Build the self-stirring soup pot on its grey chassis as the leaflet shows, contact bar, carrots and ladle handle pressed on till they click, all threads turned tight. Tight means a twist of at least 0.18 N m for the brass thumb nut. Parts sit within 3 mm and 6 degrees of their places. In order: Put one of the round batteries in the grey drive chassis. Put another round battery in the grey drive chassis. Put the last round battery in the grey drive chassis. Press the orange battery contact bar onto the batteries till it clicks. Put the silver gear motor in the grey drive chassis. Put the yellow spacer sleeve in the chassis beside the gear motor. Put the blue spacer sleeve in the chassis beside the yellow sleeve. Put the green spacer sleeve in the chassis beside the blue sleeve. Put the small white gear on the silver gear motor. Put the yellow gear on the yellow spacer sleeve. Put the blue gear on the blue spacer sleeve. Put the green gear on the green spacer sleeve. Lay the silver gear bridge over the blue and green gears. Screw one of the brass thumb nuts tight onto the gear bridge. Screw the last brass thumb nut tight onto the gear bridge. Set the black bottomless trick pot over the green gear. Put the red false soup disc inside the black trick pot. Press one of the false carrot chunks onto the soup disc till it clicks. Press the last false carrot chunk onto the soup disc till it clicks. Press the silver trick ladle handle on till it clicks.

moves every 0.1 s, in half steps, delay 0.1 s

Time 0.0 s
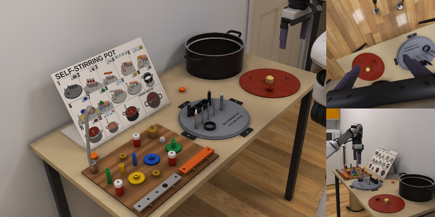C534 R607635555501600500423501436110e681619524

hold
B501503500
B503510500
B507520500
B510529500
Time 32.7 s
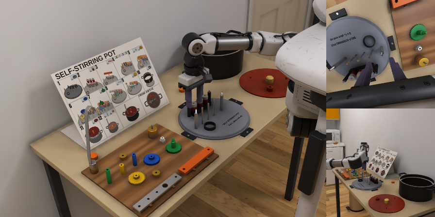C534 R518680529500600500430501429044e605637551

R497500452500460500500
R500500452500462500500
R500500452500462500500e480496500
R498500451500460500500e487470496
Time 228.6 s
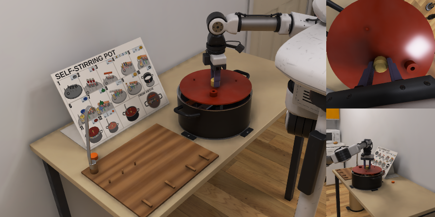C534 R538670547500600500516500401033e629620540

hold
hold
hold
R501504501
R501510501
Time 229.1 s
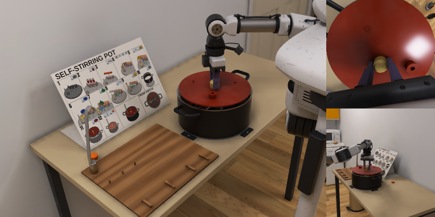C534 R538671546500600500516500401033e628620540

R501522501
R500528500
R500532500
R500530500e503508503
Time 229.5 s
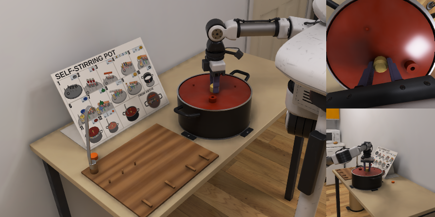C534 R538676547500600500516500401033e628623541

R501518499
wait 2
R500498500
R500500500500502500510
R500500500500502500509
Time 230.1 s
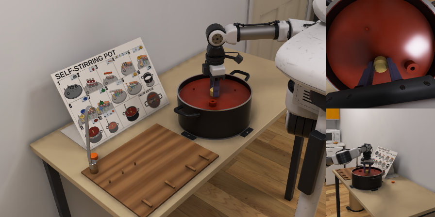C534 R538679547500600500516500401033e629624541

hold
hold
hold
hold
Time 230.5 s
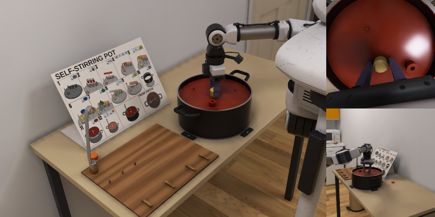C534 R538679547500600500515500401042e629624541

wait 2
R500486500
R500470500
R499452501500502500500
R496444507500504500500
